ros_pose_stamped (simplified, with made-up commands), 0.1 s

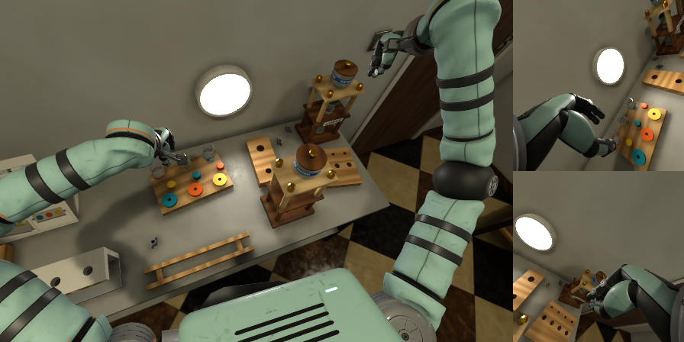R 552 -298 618, 0 0 -100, 100 -8 0, 0, tips 11 35 102, 20 39 105, 4 41 105. L 477 197 439, 0 0 -100, -100 2 0, 36, tips 13 -15 104, 20 -64 106, 5 -64 105. Base. Camera 120 49 965, 48 -12 -87, -11 -99 7
right_pose: {position: {x: 0.5520, y: -0.2976, z: 0.6182}, orientation: {x: -0.736, y: -0.677, z: -0.002, w: 0.001}}
right_gripper: {position: 0.0000}
right_thumb: {thumb_x: 0.0114, thumb_y: 0.0349, thumb_z: 0.1020}
right_index: {index_x: 0.0200, index_y: 0.0393, index_z: 0.1046}
right_middle: {middle_x: 0.0044, middle_y: 0.0408, middle_z: 0.1051}
left_pose: {position: {x: 0.4774, y: 0.1967, z: 0.4388}, orientation: {x: 0.700, y: -0.714, z: 0.000, w: 0.001}}
left_gripper: {position: 0.0362}
left_thumb: {thumb_x: 0.0127, thumb_y: -0.0148, thumb_z: 0.1043}
left_index: {index_x: 0.0201, index_y: -0.0636, index_z: 0.1056}
left_middle: {middle_x: 0.0054, middle_y: -0.0636, middle_z: 0.1055}
base: {forward: 0.0000, left: 0.0000, turn_left: 0.000}

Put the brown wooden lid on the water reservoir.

right_pose: {position: {x: 0.5522, y: -0.2981, z: 0.6180}, orientation: {x: -0.736, y: -0.677, z: -0.002, w: 0.000}}
right_thumb: {thumb_x: 0.0106, thumb_y: 0.0352, thumb_z: 0.1012}
right_index: {index_x: 0.0202, index_y: 0.0394, index_z: 0.1052}
right_middle: {middle_x: 0.0044, middle_y: 0.0402, middle_z: 0.1048}
left_pose: {position: {x: 0.4778, y: 0.2007, z: 0.4382}, orientation: {x: 0.704, y: -0.710, z: -0.003, w: 0.000}}
left_gripper: {position: 0.0364}
left_thumb: {thumb_x: 0.0126, thumb_y: -0.0149, thumb_z: 0.1043}
left_index: {index_x: 0.0201, index_y: -0.0636, index_z: 0.1055}
left_middle: {middle_x: 0.0054, middle_y: -0.0637, middle_z: 0.1054}
base: {forward: 0.0000, left: 0.0002, turn_left: 0.000}
